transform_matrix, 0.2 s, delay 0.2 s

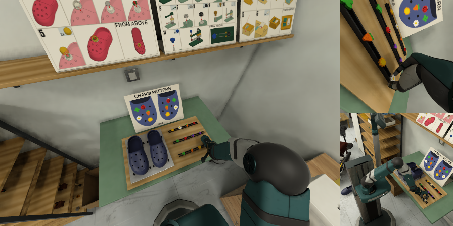R 338 484 853, 44 2 -90, -1 100 2, 11, tips 15 28 125, 15 64 126, 6 44 74. Base. Head 70 50. Camera -34 245 1618, 22 60 -77, 94 -34 0
matrix: -0.899 -0.014 0.438 0.338 -0.005 1.000 0.021 0.484 -0.438 0.016 -0.899 0.853; gripper: 0.011; thumb: 0.015 0.028 0.125; index: 0.015 0.064 0.126; middle: 0.006 0.044 0.074
base: 0.000 0.000 0.000
head: 1.220 0.874

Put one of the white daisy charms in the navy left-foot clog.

matrix: -0.899 -0.014 0.437 0.338 -0.006 1.000 0.021 0.485 -0.437 0.017 -0.899 0.870; gripper: 0.000; thumb: 0.015 0.032 0.124; index: 0.015 0.060 0.125; middle: 0.006 0.044 0.071
